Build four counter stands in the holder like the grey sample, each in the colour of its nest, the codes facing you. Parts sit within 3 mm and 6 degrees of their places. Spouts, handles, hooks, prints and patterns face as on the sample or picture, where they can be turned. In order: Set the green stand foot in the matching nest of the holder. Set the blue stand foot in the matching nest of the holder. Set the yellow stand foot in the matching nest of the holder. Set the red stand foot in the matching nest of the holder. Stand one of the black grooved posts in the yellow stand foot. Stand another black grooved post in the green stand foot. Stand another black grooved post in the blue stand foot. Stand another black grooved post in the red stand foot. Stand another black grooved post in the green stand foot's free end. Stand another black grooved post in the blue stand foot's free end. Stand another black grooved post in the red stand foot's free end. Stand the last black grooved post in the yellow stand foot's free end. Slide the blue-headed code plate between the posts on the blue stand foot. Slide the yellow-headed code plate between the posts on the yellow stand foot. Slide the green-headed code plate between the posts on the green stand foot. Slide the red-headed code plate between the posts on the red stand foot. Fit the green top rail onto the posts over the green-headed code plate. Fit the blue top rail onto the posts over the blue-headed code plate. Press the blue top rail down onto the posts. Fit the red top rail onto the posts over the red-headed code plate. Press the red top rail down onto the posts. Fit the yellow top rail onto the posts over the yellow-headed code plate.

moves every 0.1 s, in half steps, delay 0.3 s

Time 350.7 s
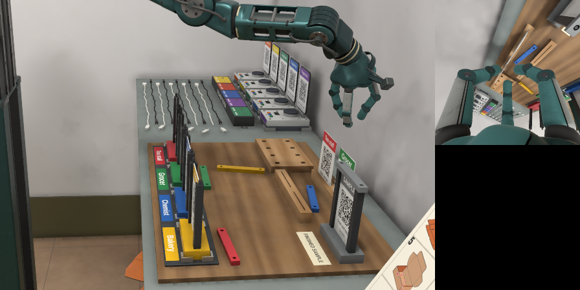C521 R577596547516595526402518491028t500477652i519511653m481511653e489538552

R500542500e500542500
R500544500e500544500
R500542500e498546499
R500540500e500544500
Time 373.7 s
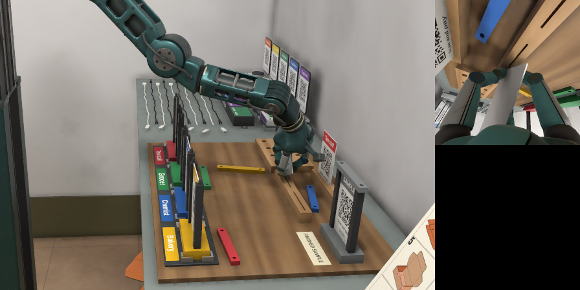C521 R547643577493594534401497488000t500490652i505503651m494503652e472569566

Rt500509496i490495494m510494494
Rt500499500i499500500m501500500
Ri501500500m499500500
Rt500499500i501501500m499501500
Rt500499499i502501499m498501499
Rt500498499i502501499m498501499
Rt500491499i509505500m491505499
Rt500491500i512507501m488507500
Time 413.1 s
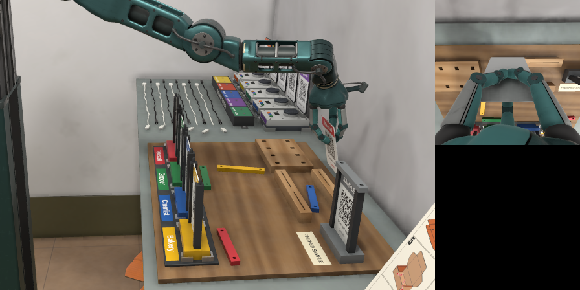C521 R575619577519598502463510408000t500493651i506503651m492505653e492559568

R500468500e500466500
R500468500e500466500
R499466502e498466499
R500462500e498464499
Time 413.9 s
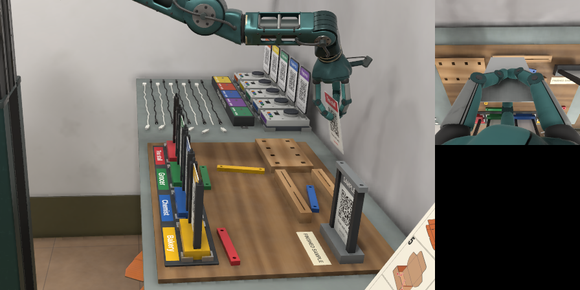C521 R575603578519598503463510408000t500493651i506503651m492505653e492543568

R500466500e498464499
R500466500e500464500
R500466500e500466500
R500472500e500466500
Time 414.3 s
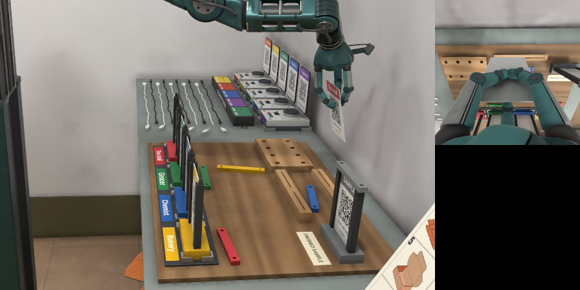C521 R575595577519598502463510408000t500493651i506503651m492505653e493536568

R500484500e500468500
Re498482499
hold
hold
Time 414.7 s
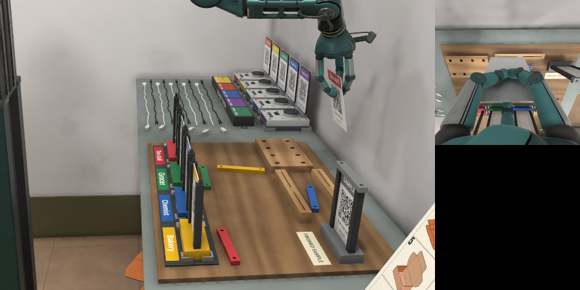C521 R575588577519598502463509408000t500493651i506503651m492505653e493528568

hold
hold
R483500509
R467500518
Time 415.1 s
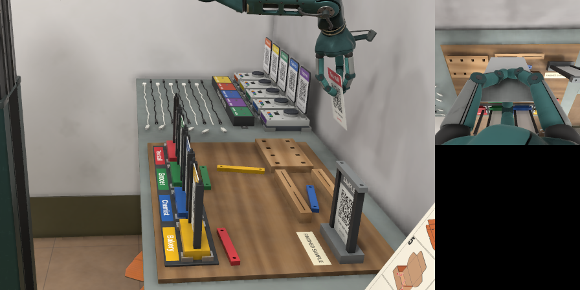C521 R575588577519598502463510408000t500493651i506503651m492505653e493526568

R450504527
R439504534499500502500
R422506543499500506500
R412506549499500509500
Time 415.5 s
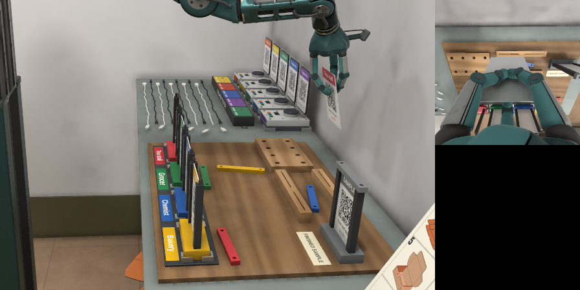C521 R571588580519598502463510408000t500493651i506503651m492505653e489535569

R399508555499498509500
R393508558498498511500
R389508561497500512500
R389508561498500511500
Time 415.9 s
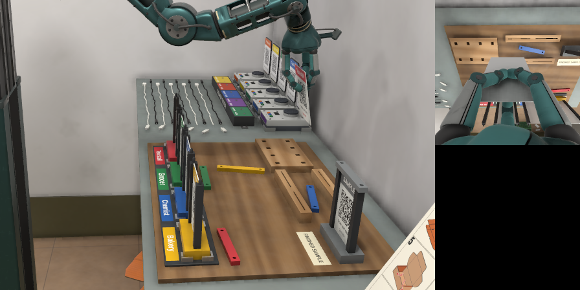C521 R553590590515599502463507408000t500493651i506503651m492505653e477552574

R389508561499498509500
R390506559500498507500
R386504554
R383498548501500503500
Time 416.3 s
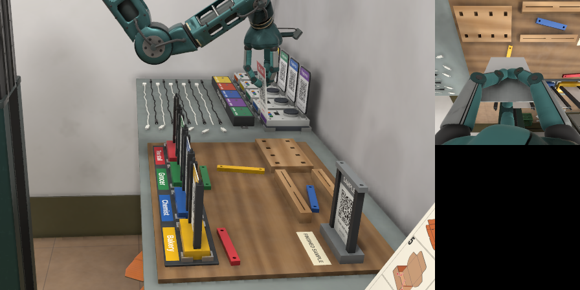C521 R528591603508600501463504407000t500493651i506503651m492505653e462565580

R379492541
R381488535
R391484525
R405482517
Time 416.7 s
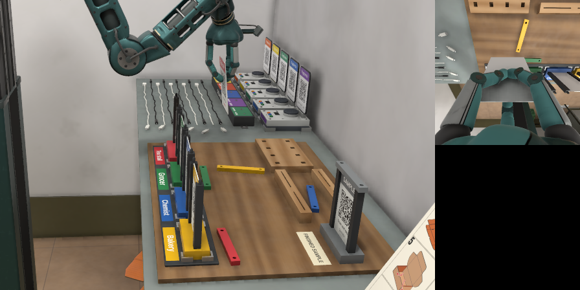C521 R503592614506600501463503407000t500493651i506503651m492505653e445574584

R429486512
R454490508
R477494503
hold
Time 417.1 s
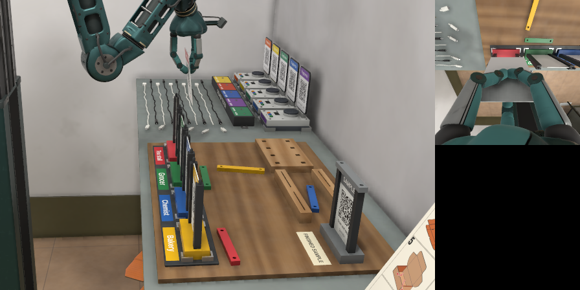C521 R480588619506600501463503407000t500493651i506503651m492505653e430578584

hold
hold
hold
R503504502498502515500
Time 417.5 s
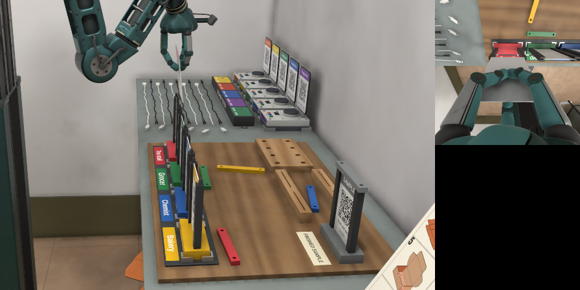C521 R476587620505600501463503407000t500493651i506503651m492505653e426579583

R506508501497502526500
R507510500497502517500
R503512499499500506500
R498510499
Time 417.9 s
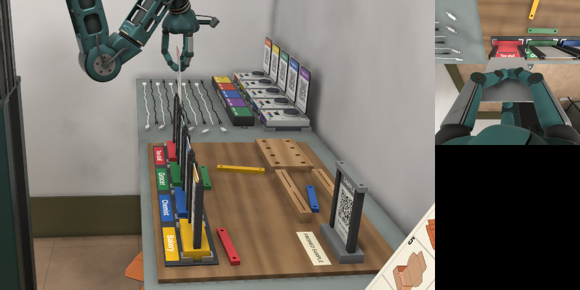C521 R476588620498600500462499407000t500493651i506503651m492505653e428579584

hold
hold
hold
hold
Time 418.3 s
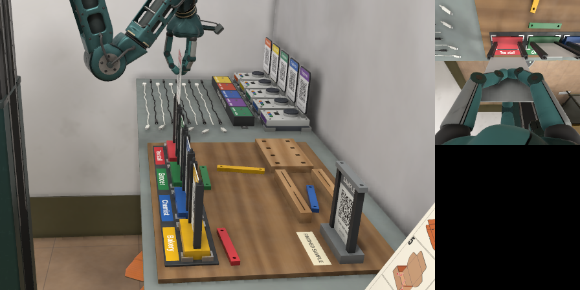C521 R476590620492600499462496407000t500493651i506503651m492505653e431578585

hold
hold
R500498500
hold
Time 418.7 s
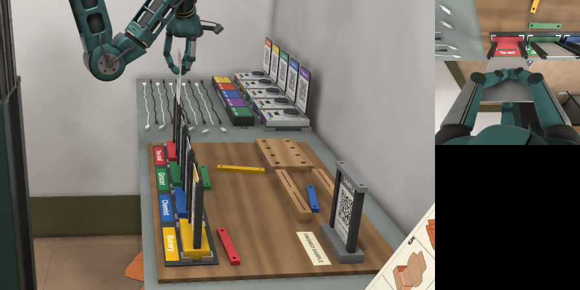C521 R476590620493600499462496407000t500493651i506503651m492505653e431578585

R502502501
R502504501
R500506500
R498508499
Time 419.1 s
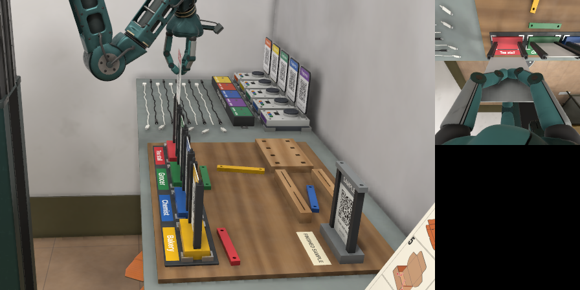C521 R476590620493600499462496407000t500493651i506503651m492505653e431578585

hold
R500502500
hold
hold
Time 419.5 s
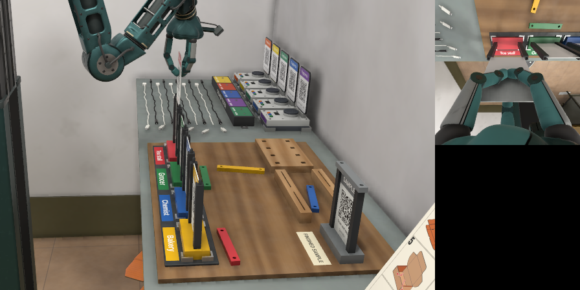C521 R476592620493600499462496407000t500493651i506503651m492505653e430578584

hold
R498510499501500498500
R498520499
R498530499501500498500
R500538500
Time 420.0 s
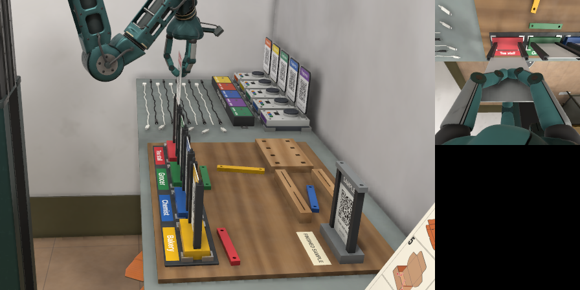C521 R476592620493600499462497407000t500493651i506503651m492505653e430578584

R500548500
R500556500
R498562499
R500564500
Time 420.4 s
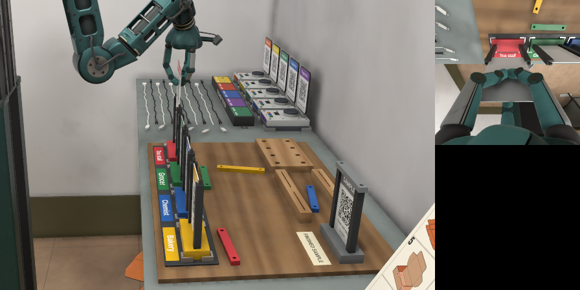C521 R476599620494600500462497407000t500493651i506503651m492505653e425579582

R500562500
R500560500
R500552500
R500542500
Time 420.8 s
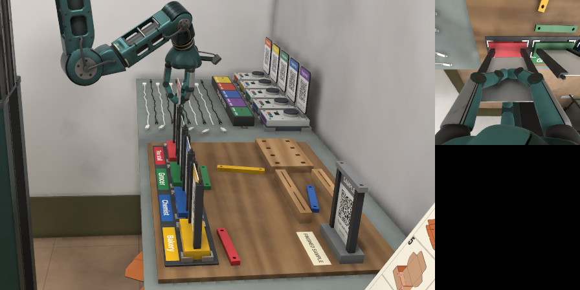C521 R476613620494600500462497407000t500493651i506503651m492505653e418580579

R500530500
R500522500
R500514500
R500508500
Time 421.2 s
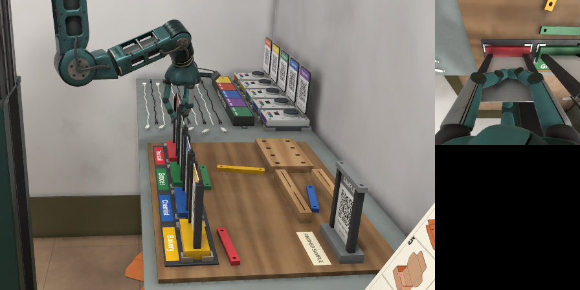C521 R476624620494600500462497407000t500493651i506503651m492505653e415580577

hold
hold
R501504498t500507496i490494494m512493493
Rt500500501i499500500m501500500
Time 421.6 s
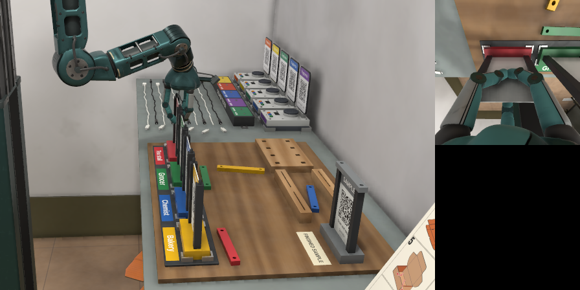C521 R476626620494600500462498407000t500493651i506503651m492505653e414580577

R500506500t500499500i501500500m499500500
Rt500499500i501501500m499501500
Rt500498499i502501499m499501499
R500498500t500497499i502501499m498501499
R500480500t500491500i508505500m493504499
R500462500t500490501i510506501m492505500
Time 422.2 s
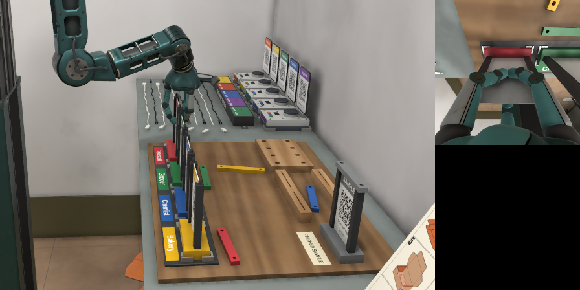C521 R476626620494600500462498407003t500491652i507504652m489506653e414580577

R500450500t500492501i508505501m494503500
R501442498
R502438497
R508436491498504499500
